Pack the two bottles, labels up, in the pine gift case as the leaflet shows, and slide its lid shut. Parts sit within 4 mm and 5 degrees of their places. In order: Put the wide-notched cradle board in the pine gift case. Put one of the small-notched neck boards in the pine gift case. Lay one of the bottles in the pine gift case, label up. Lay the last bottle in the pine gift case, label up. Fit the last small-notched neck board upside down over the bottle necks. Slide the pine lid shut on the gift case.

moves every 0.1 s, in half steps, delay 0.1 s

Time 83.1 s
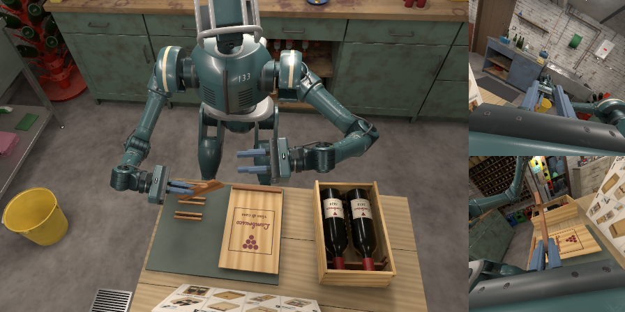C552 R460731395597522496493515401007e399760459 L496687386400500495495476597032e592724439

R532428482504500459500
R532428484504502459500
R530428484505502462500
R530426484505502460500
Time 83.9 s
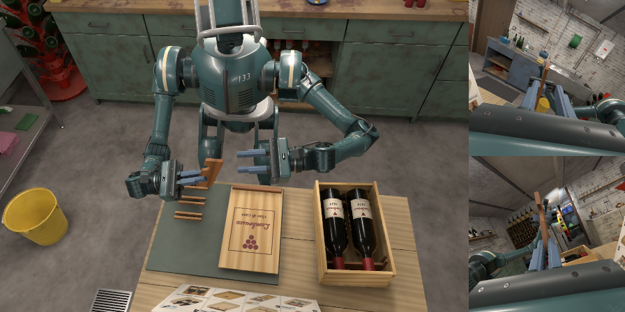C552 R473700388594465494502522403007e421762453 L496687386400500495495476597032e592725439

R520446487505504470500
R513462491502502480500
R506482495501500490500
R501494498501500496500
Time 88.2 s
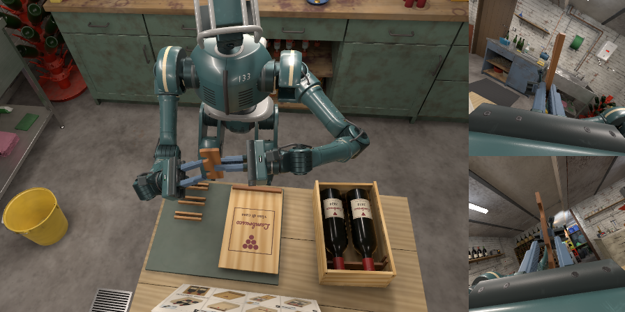C552 R470694386586450491504525403031e424763454 L482686384400499493494476597007e583723432

R463548514503506534500 L531522492498502485500
R469548512504504537500 L551538488497504476500
R471548512505504539500 L567548484497506468500
R469548512503506538500e446490513 L574554482496508463500
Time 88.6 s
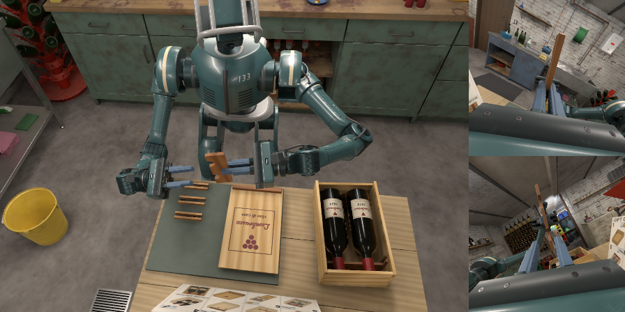C552 R460706389596475486493527404031e407764459 L490692382401512496493478597007e587720434

R469546514503506538500 L576554481496508463500
R468548516503504538500 L578554481496506463500
R468548516504504537500 L579554479496506463500
R467550513504506537500 L579554479496506463500
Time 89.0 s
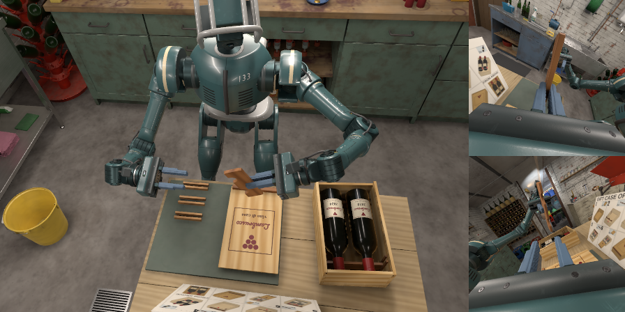C552 R454715392598500482483527405031e398762461 L504702379406534500493482598007e589717436

R466550515503506538500 L579554479496506463500
R466550517503504538500 L581552478496506463500
R466548517501504538500 L582552476496506463500
R466550517503504538500 L583552474494506463500
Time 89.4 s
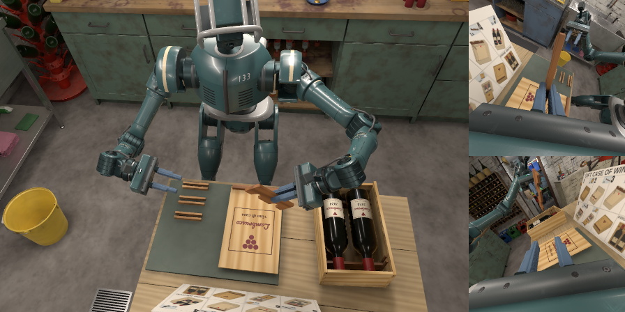C552 R446727396593530478471522407031e386757466 L523715374420560503494487599007e590712436

R466548517504504537500 L580550475494506463500
R463548518501504538500e470486516 L582550476496506463500
R463548518501504538500 L580550475496506463500
R463550518501504538500 L583552474494506463500
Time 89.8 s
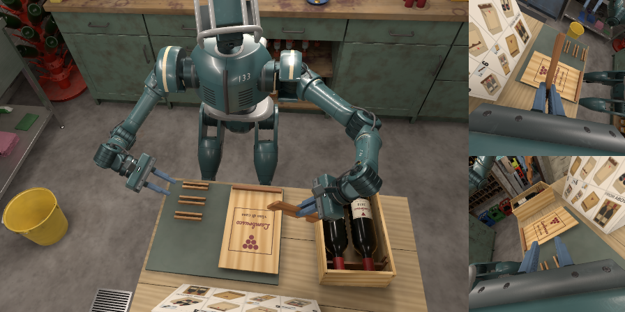C552 R440736399582552476463516408031e380755469 L539725369436577504495491600007e589709435

R461546518501504538500 L581550474494506463500
R461546520501504538500 L581550474496506463500
R463544518502504536500 L581550472496506463500
R471536514502502528500 L581550472494506463500
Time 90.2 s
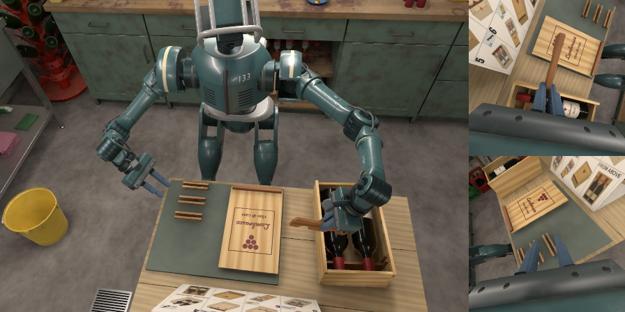C552 R430747404561575474456504410031e373750474 L558737363463593504499496600007e585706432

R481522509501502519500 L579548473494508463500
R490510505 L577546472496508465500
L572544473495506467500
L556534479495504474500
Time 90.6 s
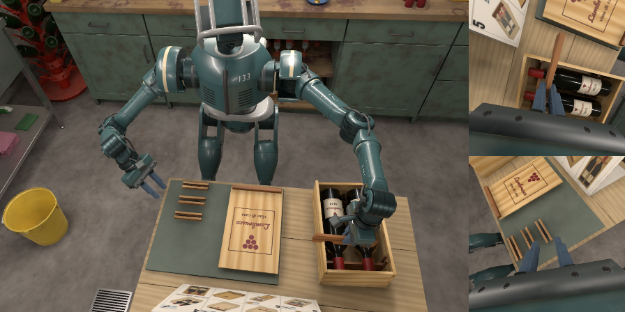C552 R427751405551582474455500411031e372749475 L573747359485599502503498600007e582706430

L539524487497502480500
R500500500 L521512494499502489500
hold
hold
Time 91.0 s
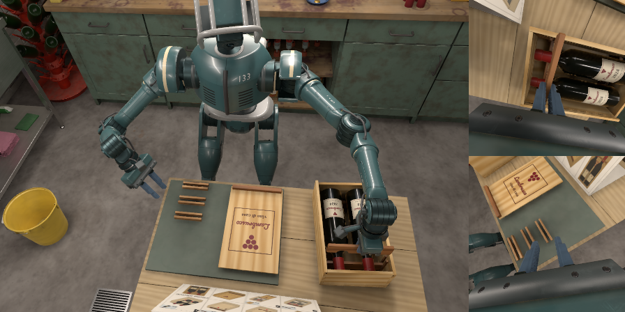C552 R427751405552582474455500411031e371749476 L583752356500600501505499600007e580706429

L500500500
L500502500
L500512500498498501500
L502522499498496501500
L502528499
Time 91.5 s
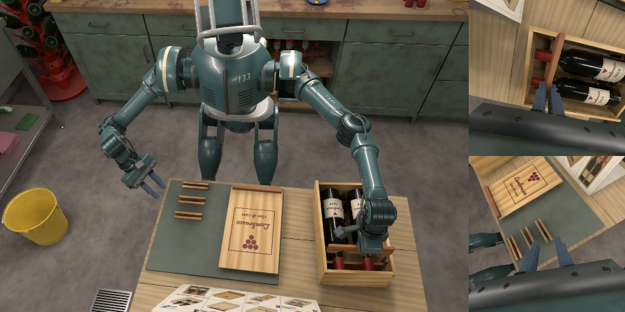C552 R427751405552582474455500411031e372749476 L583754356500600500504500600007e581708430

L500528500
L500526500
L500528500
L500530500
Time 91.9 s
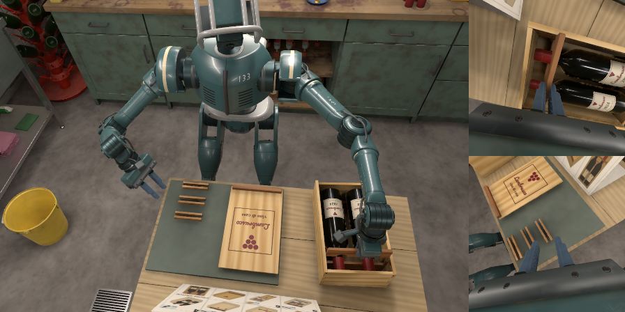C552 R427751405552582474455500411031e372749476 L583759355500600499503501600007e581710430

L500532500
L500536500
L500540500
L500536500
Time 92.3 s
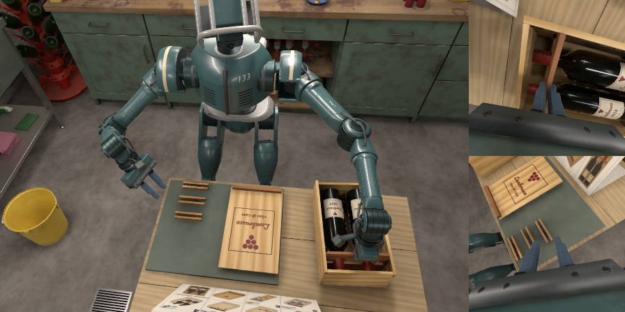C552 R427751405552582474455500411031e372749476 L583767355500600499503501600007e582714430

L498526499
L498514499
hold
hold
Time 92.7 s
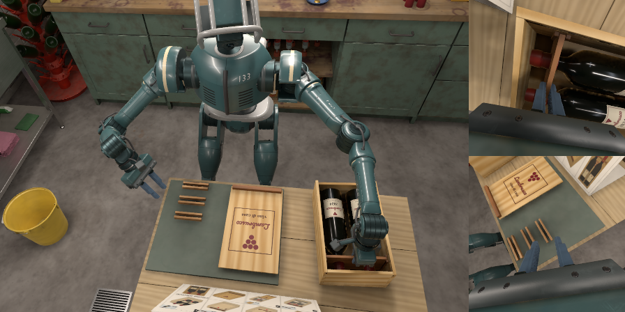C552 R427751406552582474455500411031e372749476 L583772355500600499503501600007e581716430

L500502500499500502519
hold
hold
hold
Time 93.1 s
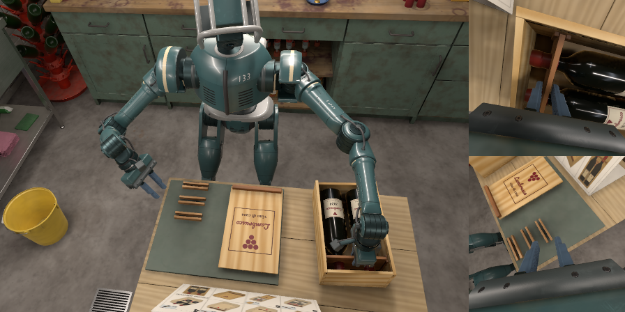C552 R427751405552582474455500411031e372749476 L583772355499600499503501600026e582716430

hold
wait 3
R519504506498502508507 L500480500
R540508512496506515500 L499458502
R563514519494508521500 L500440515500496506500
